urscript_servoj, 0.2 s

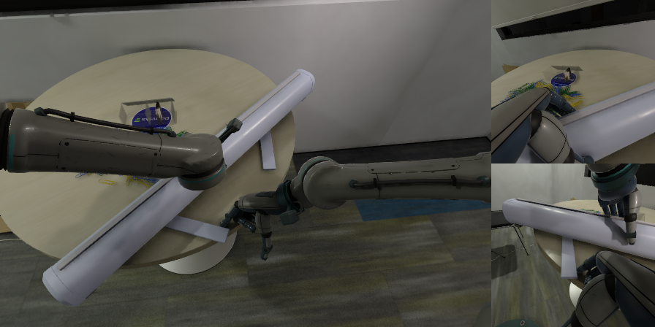R joints 115 60 47 132 -66 -30 27, 351 -30 13, -42 32 -85, 71 70 -9, 65, tips 15 -10 122, 15 104 118, 7 37 87, -9 31 78, -19 32 71. L joints 123 26 53 119 36 81 -49, 541 31 66, 32 -33 -89, -72 -69 0, 70, tips 15 -3 122, 21 -87 123, 4 -89 123, -13 -89 119, -28 -96 101. Torso joints 661. Camera 124 -9 561, 61 -7 -79, -12 -99 0
servoj([2.0142, 1.0544, 0.8157, 2.3117, -1.1443, -0.5276, 0.4741]) # right
rq_move(76) # right
set_thumb([0.015, -0.010, 0.122]) # right
set_index([0.015, 0.104, 0.118]) # right
set_middle([0.007, 0.037, 0.087]) # right
set_ring([-0.009, 0.031, 0.078]) # right
set_little([-0.019, 0.032, 0.071]) # right
servoj([2.1405, 0.4558, 0.9231, 2.0743, 0.6276, 1.4209, -0.8637]) # left
rq_move(64) # left
set_thumb([0.015, -0.003, 0.122]) # left
set_index([0.021, -0.087, 0.123]) # left
set_middle([0.004, -0.089, 0.123]) # left
set_ring([-0.013, -0.089, 0.119]) # left
set_little([-0.028, -0.096, 0.101]) # left
set_torso([0.661])

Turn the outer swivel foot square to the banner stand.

servoj([2.0722, 1.0422, 0.7479, 2.4118, -1.3550, -0.4644, 0.6874]) # right
rq_move(79) # right
set_index([0.016, 0.103, 0.119]) # right
set_middle([0.006, 0.037, 0.088]) # right
set_little([-0.018, 0.032, 0.071]) # right
servoj([2.1386, 0.4514, 0.9196, 2.0667, 0.6254, 1.4264, -0.8602]) # left
rq_move(107) # left
set_thumb([0.019, -0.032, 0.119]) # left
set_index([0.020, -0.071, 0.123]) # left
set_middle([0.004, -0.083, 0.123]) # left
set_ring([-0.013, -0.085, 0.119]) # left
set_little([-0.028, -0.096, 0.102]) # left
